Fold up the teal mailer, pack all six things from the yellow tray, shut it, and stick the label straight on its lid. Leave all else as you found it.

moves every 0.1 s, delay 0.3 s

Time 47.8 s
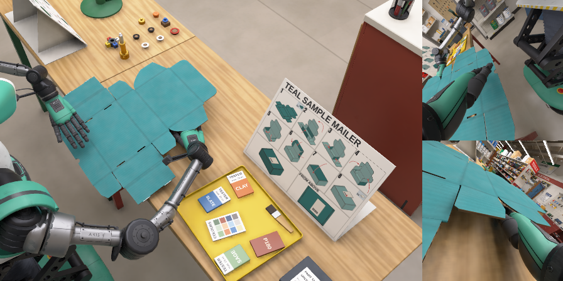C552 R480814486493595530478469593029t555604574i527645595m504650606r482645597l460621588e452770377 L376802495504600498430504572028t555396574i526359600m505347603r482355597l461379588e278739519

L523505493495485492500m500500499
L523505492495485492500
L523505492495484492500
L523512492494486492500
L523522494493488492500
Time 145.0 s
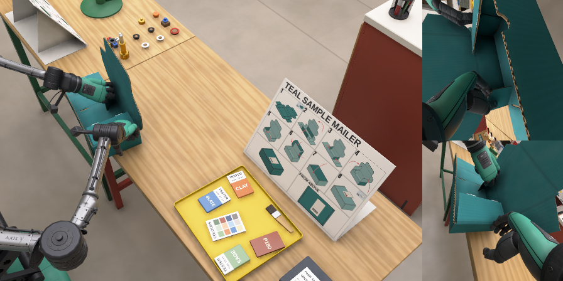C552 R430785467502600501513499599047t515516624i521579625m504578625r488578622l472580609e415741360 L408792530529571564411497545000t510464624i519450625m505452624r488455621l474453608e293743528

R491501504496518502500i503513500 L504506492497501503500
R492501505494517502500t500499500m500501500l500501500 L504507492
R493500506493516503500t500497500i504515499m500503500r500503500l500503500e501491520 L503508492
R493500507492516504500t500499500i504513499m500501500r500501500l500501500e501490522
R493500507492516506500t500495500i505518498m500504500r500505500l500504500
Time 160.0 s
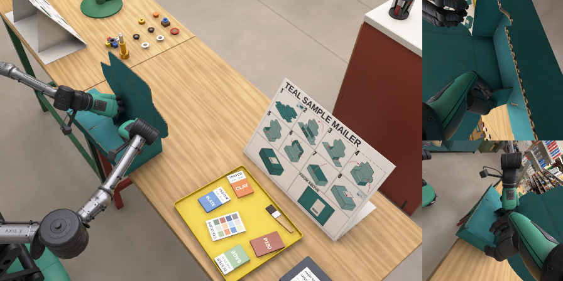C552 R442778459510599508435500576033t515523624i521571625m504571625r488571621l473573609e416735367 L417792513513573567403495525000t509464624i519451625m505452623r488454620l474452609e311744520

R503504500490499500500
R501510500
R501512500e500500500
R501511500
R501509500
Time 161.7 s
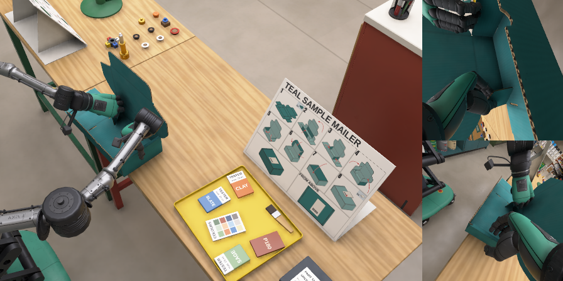C552 R442783460508599489433514573033t515523624i521571625m504571625r488571621l473573609e415734379 L417793513513574567403495524000t509464624i519451625m505452623r488454620l474452609e311744521

R511496491498500499500
R508505494
R504510498
R503509498499500499500
R503507497498500499500
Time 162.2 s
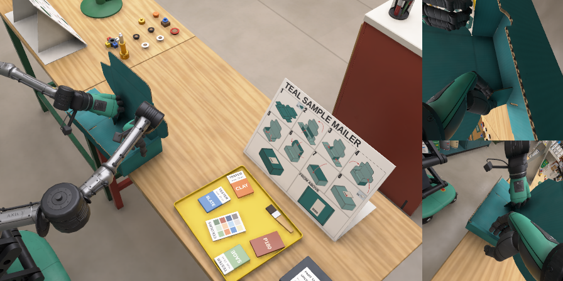C552 R445780457511598487433517572033t515523624i521571625m504571625r488571621l473573609e415732379 L417793513513574567403495524000t509464624i519451625m505452623r488454620l474452609e311744521

R504508496497500499500
R505509496497500499500
Ri501498501m500501501
hold
Ri501496501
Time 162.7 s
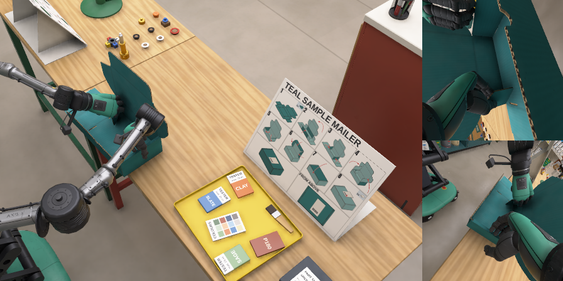C552 R445781457512598485433519572034t515523624i520573625m504570625r488571621l473573609e415733379 L417793513513574566403495525000t509464624i519451625m505452624r487454621l473452609e311744521

R504510497498500499500m499501500
Ri501496500
Ri501496500
R503508497i500495500m500501500
R501499499500500501500
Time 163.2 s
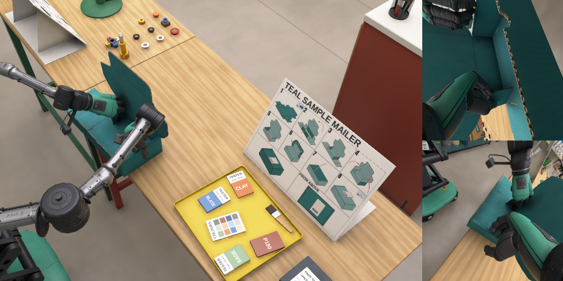C552 R445781457512598486434519572034t515523624i521573626m503571625r488571621l473573609e415733379 L417793513513574566403495525000t509464624i519451625m505452623r487454621l473452609e311744520

R496493505502500503500t500496500i500499499m500504500r500504500l500504500
R484492517505500505500t500493500i501503499m500506500r500507500l500507500e499497503
R473497528507500506500i500508500e499500506
R469503532507500506500e499505508
R472511530506500506500e499510509
R480524522504500505500e499514507
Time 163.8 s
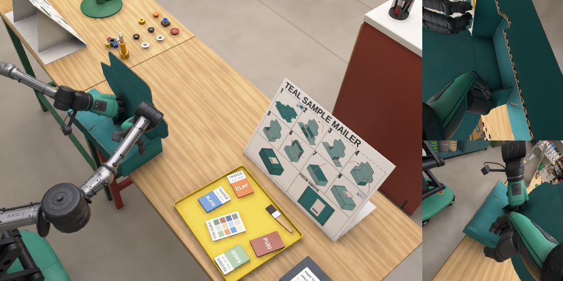C552 R439778463506600492433510573043t515517624i522574625m503577625r488577621l473579609e415732380 L417793513513574566403495524000t509464624i519451625m505452623r487454621l474452609e311744520

R487535514503500503500e500518506 Lt505478492i501510495m500503498r501502499
R495543506e499520502 L499506499t501495499i500502499m500501500r500501500
R499542501e499518501 L498505499t500501500i500499500m500499500r500499500l500499500
R500531499 L498504500t500501500i499498500m500498500r500498500l500498500
R500520500 L497503501t501501500i499497500m500497500r500498500l500498500
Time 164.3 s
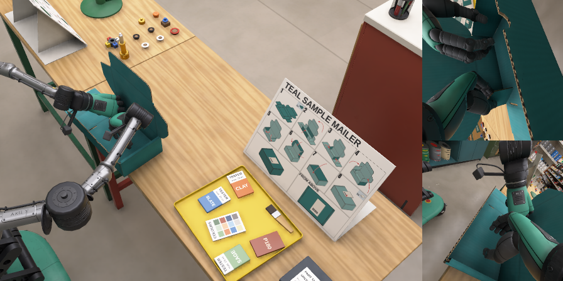C552 R429792474499600499432500574046t515516624i521577626m504578625r488578621l473580609e414740384 L417793513513574566403495525000t509465624i520451625m505452623r488454621l473452609e311744521

R500515500 L497499501t501501499i499497500m500497500r500497500l500497500
R499513499 L496493497t503505500i500491501m500492501r500491500l499491500
R500513499i500502500 L495480486498500499500t505507499i501489500m500489501r500487500l499488500
Rm501502500 L494472481495501498500t507506499i502490500r500490500
Ri500503500 L492478492489501497500t507503499m499494501r500492501l500493500
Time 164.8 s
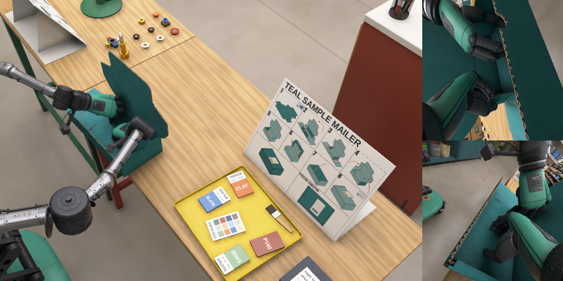C552 R429801474499600500433500574046t514515624i521576625m504577625r488578621l473580609e414745384 L415792513513574566403494525007t509469624i518446625m505447624r487449621l474448609e310744521

Ri500503500 L490489506484500496500t503499500m499497501l500495500
Rt501501501i500503500 L490496514482500495500t500496501l500496500
Rm500502501 L490498516482501494500e469503511
Rt501502501i499504501 L490498516482501494500r500499500e469502509
L490498516482501494500
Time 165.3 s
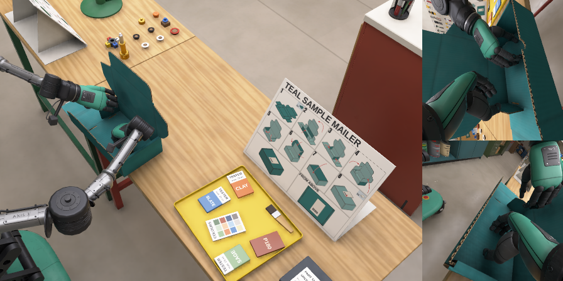C552 R429801474500600500433500574047t515515624i521576625m504577625r488578621l473580609e414744385 L410783510519585549404507525022t516473624i520436625m504437625r487437622l473435609e300743525

L491499516482501494500
Ri499505500 L490501516482500494500
Rm500502501 L490500516482500494500
L491499516482501494500
Rt501502500 L491500516482501494500
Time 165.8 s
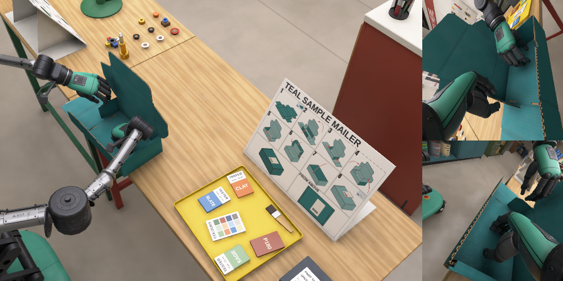C552 R429801474500600500432500574046t515516625i521577625m504578625r488578621l473580609e414744385 L404782516530594518406526522019t515470625i520436625m504437625r487436622l473434609e285745529

Ri501502501 L492500515485501495500
L496501510491500497500
Ri501501501m499502502 L500501503
hold
hold
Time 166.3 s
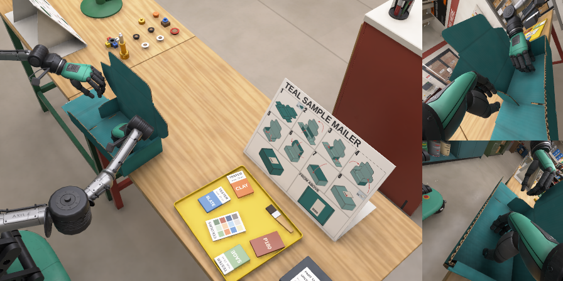C552 R429801474500600500432500574048t515515625i521579625m504577625r488578621l473580609e414744385 L399781522540592493409540514019t515470625i520436625m504437625r487436622l473434609e276749529

Rt501503499i501501500m499503501
hold
hold
Ri501500500 L502501500
Rt501504500
L502501501
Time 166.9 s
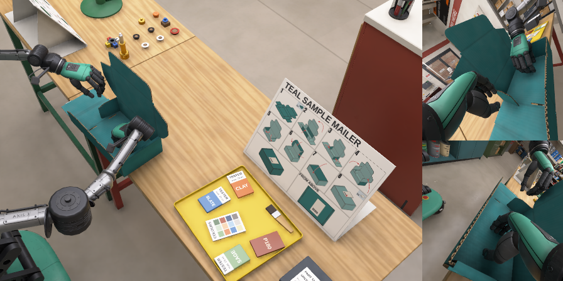C552 R429801475499600501432499574048t515515624i521579625m504577625r488578621l473580609e414745384 L399781522540592492409540513019t515470625i520436625m504437625r487436622l473434609e276749529

hold
Ri501499500
Rt501505500m498504501 L501511502
Rt501505501 L500524502501499500500e498504500
Ri500498500 L501531499501497500500e499505499
Rt501505501 L504530494501496500500e502506499
L508522488500492500500
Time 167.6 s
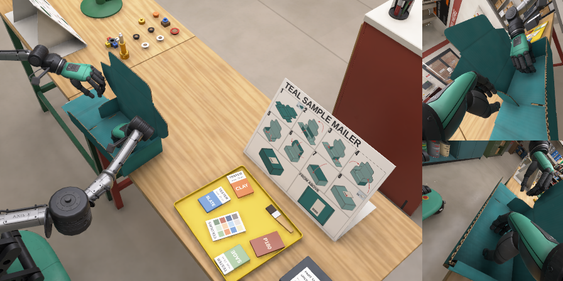C552 R429801474500600500433499574048t515515624i521579625m504577625r488578621l473580609e414745384 L399784522540592493409540513019t515470625i520436625m504437625r487436622l473434609e276750529

Rt501505500m500503501 L510512483500488500500
Rm500503502 L514503480500486500500
Ri500497500m501503502 L518502481500484500500i501500501
Rt501506500 L521500485500481500500
L523500489500480500500
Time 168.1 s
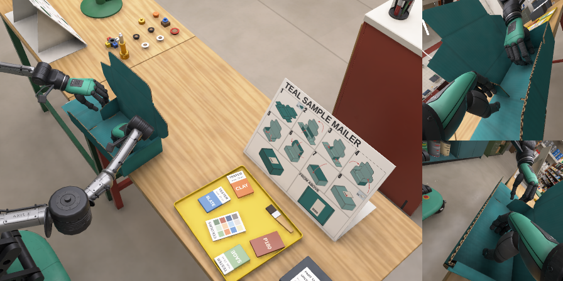C552 R429801474500600500432500574048t515515625i521579625m503578625r488578621l473580609e414744385 L402795516540592499408540501019t515470625i520436625m504437625r487436622l473434609e279754528

L523500493500481500500
L522501496500481500500
L518501498501482501500
Rt500506499 L511501500501489501500m500498501
L504501500e506498499
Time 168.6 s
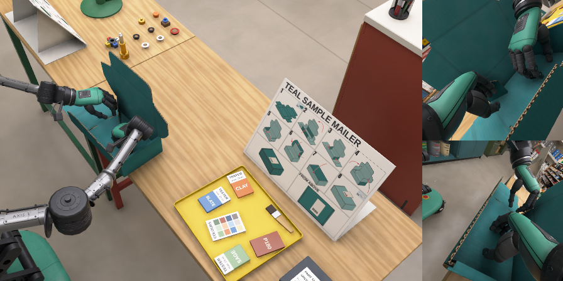C552 R429801475500600500433500574047t515516625i521576625m504578625r488578621l473580609e414745384 L413795510539591512413541471019t515470625i521436626m504437625r487436622l473434609e294764523

Ri499500500m501502501 L496500495
Ri499501500 L490497488
L481488482499502502500m501498500
L472479482498504504500
L465477490498505505500m500499499
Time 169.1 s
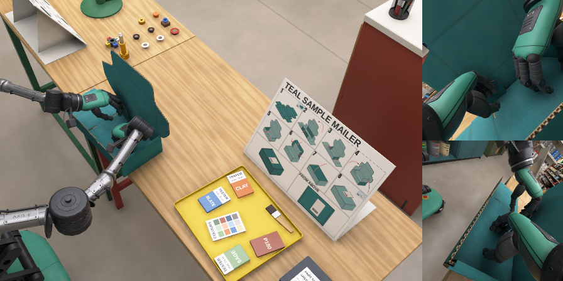C552 R429801475500600500433500574047t515516624i521576625m504578625r488578621l473580609e414745384 L415794508537591518418541460019t515470625i521436626m504436626r487436622l473434609e297765521

Ri500501501 L461479499498505505500m500501500
Rm501501502 L459481504498505506500e463479512
L462482505498505505500m500501500e464478510
Ri500502500 L478490504
Rt499505500i500503500 L493498503499501502500
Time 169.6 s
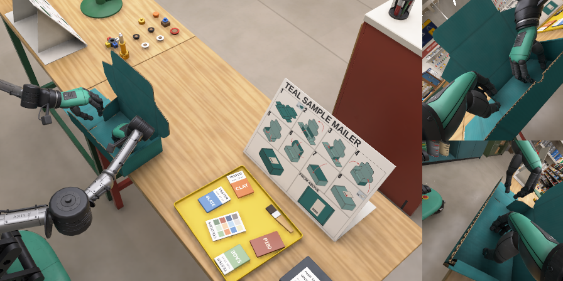C552 R429801474500600500433500574047t516516624i521577625m504579625r488578621l473580609e414745384 L397784502532594513413535465020t515470625i521436626m504435625r487436622l473434609e283758527

Rm500501501 L501500502
Ri500503500
L497501499
Rt499504500 L482503494499501502500
L468506490
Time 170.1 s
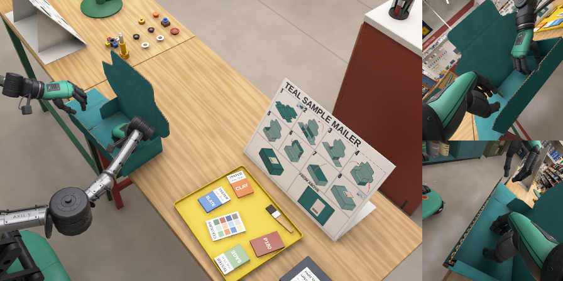C552 R429801475500600501433499574046t516517624i521578626m504578626r488578621l473580609e414745384 L388780503529595511411531467019t515470625i521436626m504436625r487436622l473434609e277755528

Ri501501500 L465511489499500502500
L471519490499500503500
Rm501501501 L486531496
L502537505500501500500
L513525520501503498500
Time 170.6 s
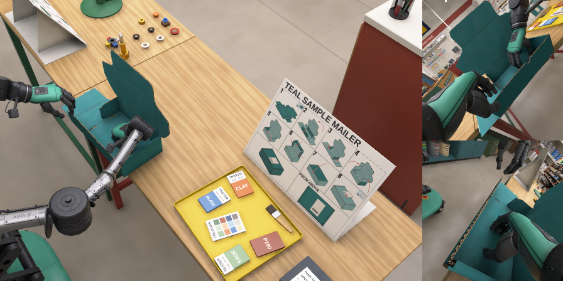C552 R429801475500600500433500574047t515516625i521578626m504578625r488578621l473580609e414745384 L375783498527596510410529467019t515470625i521436626m504436625r487436622l473434609e265754528

L519508530501507497500e496495500
Rt498503500 L524499528500511498500e503491502
Rt498503499i499500500 L528497520499514500500
L530496509497517503500
Ri499499500 L530495501496517505500
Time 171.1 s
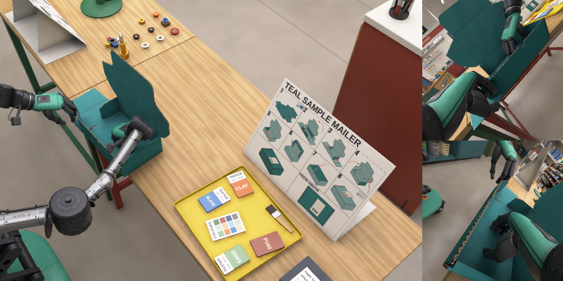C552 R429801475500600500433500574047t515516625i522579625m504578625r488578621l473580609e414745384 L378794506529595508408531474019t515470625i521436626m504437625r487436622l473434609e263755527

L528495493495516508500i500499500
L524497488495515510500i500498500
L517498488497513508500
L511500490498510506500
R500513498 L508501492498509505500i499498500
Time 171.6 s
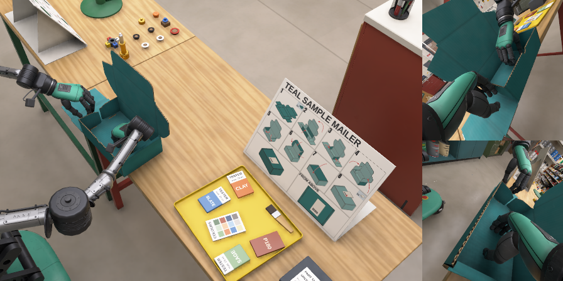C552 R429801475500600501433499574047t515516624i521578625m504577625r488578621l473580609e414745384 L392791507521598494402521501018t515470625i521438626m504436625r487436622l473434609e279753528

Rt499504501 L507501493498509505500
L506501493499509504500
L505502493499509504500i500499500
Ri500499500 L505502493500509504500
L505503493500510504500i501499500
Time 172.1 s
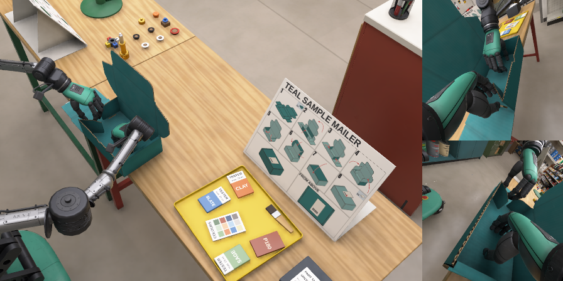C552 R429801475500600501433499574047t515516624i521578625m504578625r488578621l473580609e414745384 L397791501508599488402510519019t515470625i520436625m504436625r487436622l473434609e289753527

L505503492500512505500
L504503492499515505500i501500500
Rm500502501 L503503493498516505500
L503504495498515504500
Ri500498500 L503503497498509502500
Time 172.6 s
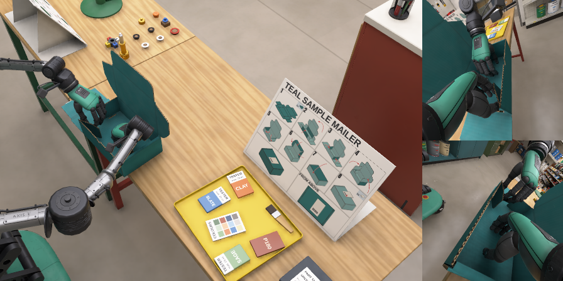C552 R429801475500600500433500574047t515516625i521578625m504578625r488578621l473580609e414744384 L398792497498599487408503538019t515470625i521436625m504436625r487436622l473434609e297754525

L504501500
Rt499503500 L511500506502498499500
Rt499503499 L518495511504495498500e509491498
L516480513504494497500e505486501
L508466516503493495500e496484505
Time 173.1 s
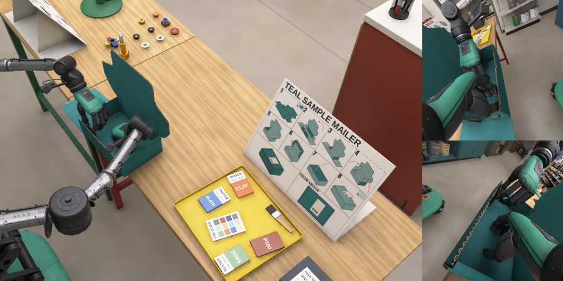C552 R429801475500600500433500574047t515516625i521578625m504578625r488578621l473580609e414744384 L399792495491599485415500553019t515470625i521436625m504436625r487436622l473434609e303754523

L493467522503492495500
L481474528503492495500
Rt499503500 L472481530502492496500
L467487529502492497500
L464490527502492497500
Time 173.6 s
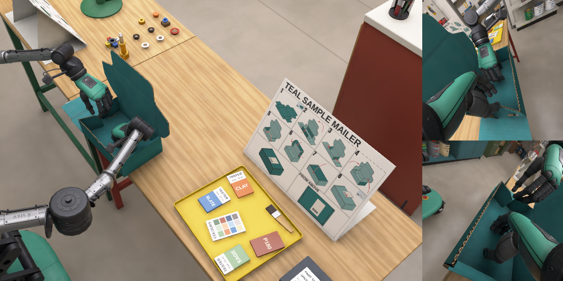C552 R429801475500600501433499574047t515516624i521578625m504578625r488578621l473580609e414745384 L402779504500600491409504542019t515470625i521436625m504436625r487436622l473434609e298747526

Ri501498500 L462492525502492498500e453493505
L461494523502492498500e451492502
L464496519501492498500e455494498
L479499511e473497498
L494500504
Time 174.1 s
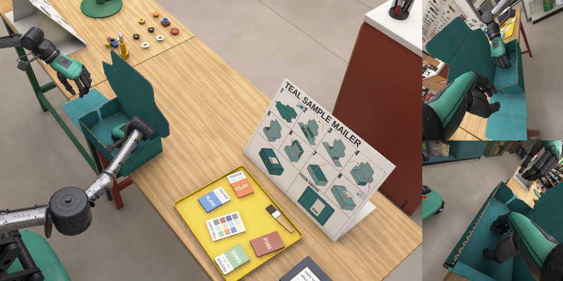C552 R429801475500600500433499574047t515516624i521578625m504578625r488578621l473580609e414745384 L382772518508600496404509528019t515470625i521436625m504436625r487436622l473434609e273745530

L502502501500500501500
Rt499504501m500503501
hold
hold
Lt517494500i501485502m500493502r500498500
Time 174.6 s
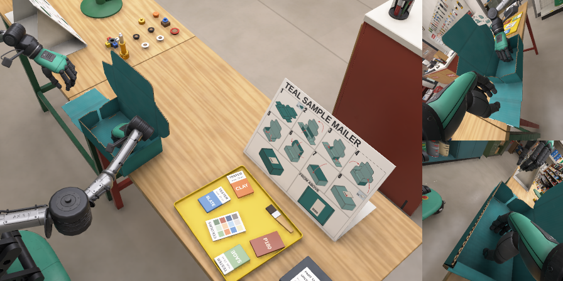C552 R429801475500600500433499574047t515516624i521578625m504577625r488578621l473580609e414745384 L375771522510599498403511523019t515470625i521436625m504436625r487436622l473434609e266744529

Lt540475490i502456497m499477505r499483503l498494500
Rt499502500i499499500 Lt549457475i504437484m499436495r497454499l494481499
Lt534444460i504442475m500424481r496439489l490461490
Lt505446457i503465478m501439474r497444480l489454480
Lt489463470i501485488m501470479r498461475l492464479
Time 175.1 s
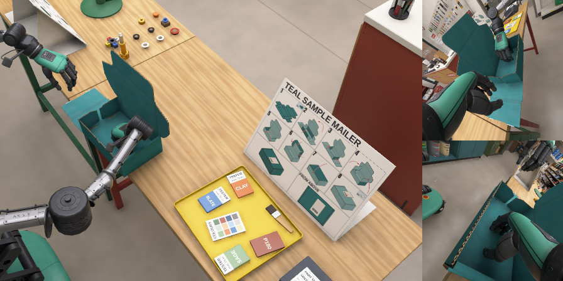C552 R429801474500600500433500574046t515517625i522577625m504578625r488578621l473580609e414745384 L374771522510599498403510523028t543458622i523408626m504422629r487426624l472431609e266744529

Rt500502499m500502501 Lt488483487i501491491l497481486
Lt492495498m500496495l500492492
L498505500
Rt500502500 L484519495500497500500t500500501l500500499
L470533490499495499500m500499499l500501501
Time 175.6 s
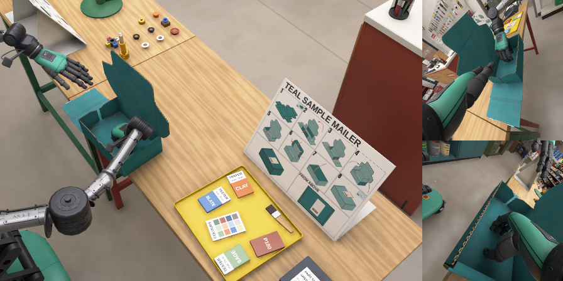C552 R429801475500600500433500574046t515516624i521577625m504578625r488578621l473580609e414745384 L375771522510599498403510523028t558397574i527359600m504348604r483356599l460379587e266744529

Ri499500500 L463539487499494498500l500501501
L462540486499494499500l499497496
Ri500501500 L464541486499494499500t498499500
Rm501503501 L466542485500494499500l499496495
Rt501502500 L471542480500492500500
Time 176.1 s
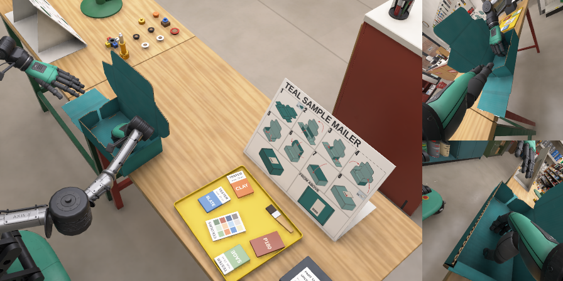C552 R429801475500600500433500574046t514516624i521577625m504577625r488578621l473580609e414745384 L361785517513599498402513515031t558397575i527357597m504347602r483355597l461381590e247743524

L477543476499490501500t500500499
L488547480499490500500t501500500
Rt501502501 L501548487500490500500t500500499
Rm501502502 L520535495500489500500
Rt501501501 L533516502500489500500t499500500
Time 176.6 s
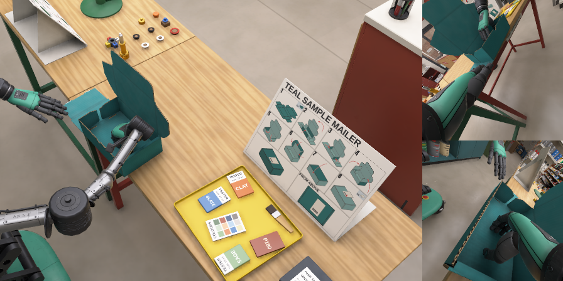C552 R429801474500600500433500574046t515516624i521577625m504578625r488578621l473580609e414745384 L345808507514599500401514500030t556396574i527357597m504347602r483355597l461380588e235740518

L526497503500492500500
Ri500501500 L513485502
L505481503
Rt500501500m500503501 L504483504501501500500
L504484504
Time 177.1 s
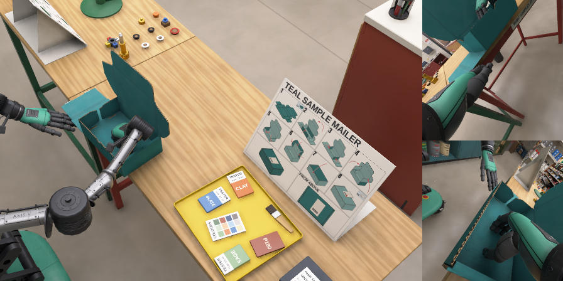C552 R429801475500600500433500574046t516516625i521577625m505577625r488578621l473580609e414745384 L354818505514599501402514484030t555396574i527357597m504347602r483355598l461379588e246749523

Rt500501500m500503501 L505483504500502500500m498497497
Ri500499500 L507483504500503500500m498496496
L509482503500505500500
L510482502500507500500m499497496e504493503
Rt500501500 L511482502500509499500i498497496m500500499
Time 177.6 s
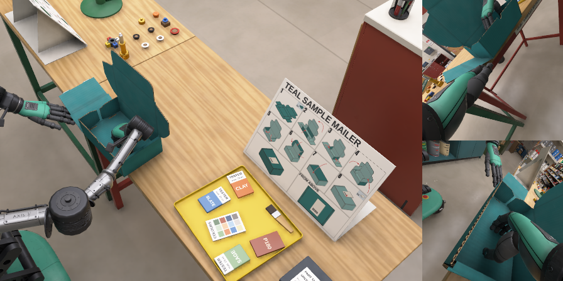C552 R429801475500600500433500574047t515516624i521578625m504578625r488578621l473580609e414745384 L355809506513599501402513487029t555396574i527357598m505348604r483355597l460379588e245747523

L513483501500509499500m501501501
Rm499503502 L514485498500509499500i498495495
Ri500499501 L516488496500509499500i499492492m501501501l500501501
L516491496500509499500i499491491m500501501l500498497
Rm500503502 L511495498
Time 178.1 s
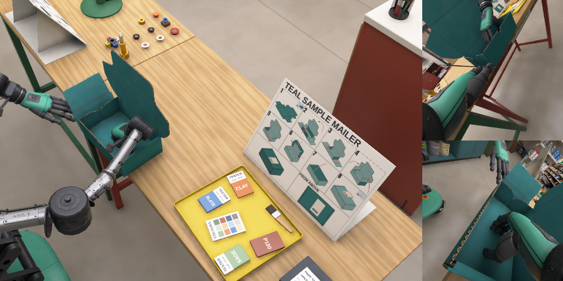C552 R429801475500600500433500574047t515516624i521578625m504578625r488578621l473580609e414745384 L360801506513599500401513501028t555396574i527362602m504346601r483355597l460379588e249745525

L504499501i500495494
Ri501500500m500504501 L497504509i502494492
Rm500505501 L489508517
Ri501500500 L482511521499501500500i502495493
L481512520499502500500
